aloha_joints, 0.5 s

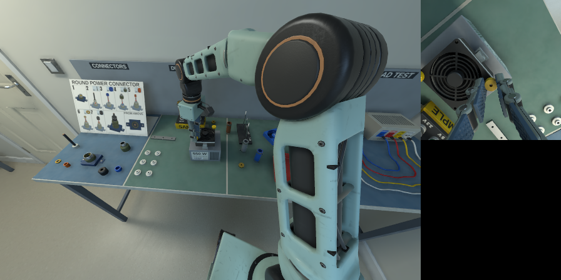R joints -36 28 17 85 -8 68 -33, 381 398 150, -1 0 -100, -100 4 1, 18. Torso joints 302. Camera -6 166 589, 64 27 -72, 38 -92 0
[-0.633, 0.488, 0.298, 1.487, -0.142, 1.190, -0.579, 0.13, 0.302]

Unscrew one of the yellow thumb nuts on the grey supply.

[-0.474, 0.520, 0.525, 1.487, -0.263, 1.204, -1.584, 0.08, 0.302]
